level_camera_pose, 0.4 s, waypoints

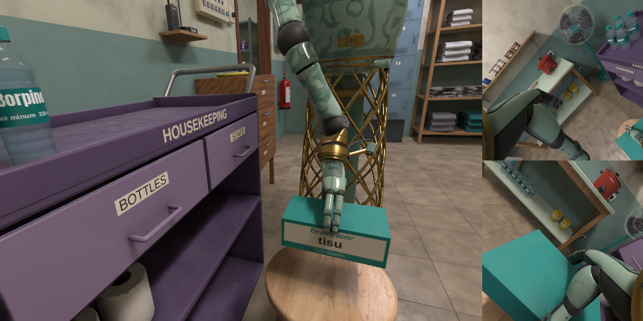R 181 292 463, 0 100 0, -40 0 -92, 81, tips 13 -20 98, 17 98 99, 3 98 101. L 244 -226 443, 0 100 0, 36 0 93, 81, tips 13 10 103, 18 -89 104, 3 -89 105. Camera 914, -2 32 95, 100 6 0
R545573366500600500460500408081t500500500i500500500m500500500 L561444361500600500536500593081t500500500i500500500m500500500

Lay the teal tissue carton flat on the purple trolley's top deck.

R544566366t498502501i500493503m501496501 L561443361500600500536500593081
